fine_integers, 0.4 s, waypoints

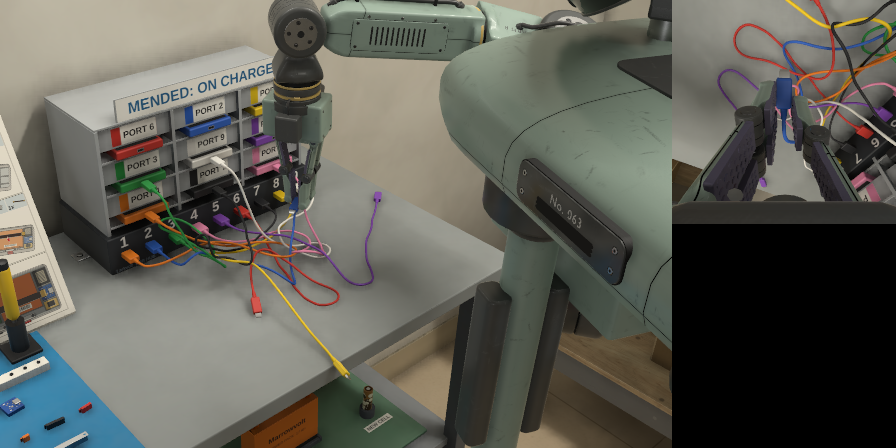R 606 182 157, 2 -2 -100, 60 80 0, 12. Base. Camera -392 490 737, 80 -29 -52, -33 -94 2
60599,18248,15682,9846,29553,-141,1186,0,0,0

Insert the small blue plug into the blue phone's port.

61675,20109,20296,19669,23558,584,0,4,3,1
